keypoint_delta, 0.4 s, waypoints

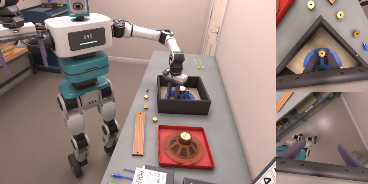R -438 356 700, 0 100 0, -82 0 -58, 128. L 215 663 937, 0 100 0, -75 0 66, 34. Base. Camera 717, 1 55 83, 100 -2 0

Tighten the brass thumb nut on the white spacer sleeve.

R500500500 L500500500511500478489500522 B500500500
